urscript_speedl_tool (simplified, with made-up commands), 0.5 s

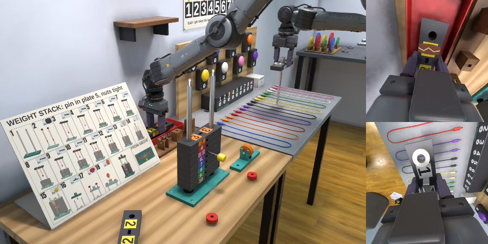R 445 330 1422, 0 100 0, -82 0 58, 47. L -108 541 1179, 0 100 0, 78 0 -62, 47. Base. Camera 577, 0 40 92, 100 0 0

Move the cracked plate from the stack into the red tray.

right: speedl(in_tool([0.000, 0.000, 0.000, 0.00, 0.00, 0.00]), a=5)
right: rq_move(155)
left: speedl(in_tool([0.000, 0.000, 0.040, 0.01, -0.01, 0.00]), a=5)
left: rq_move(87)
set_base([0.000, 0.000, 0.000])
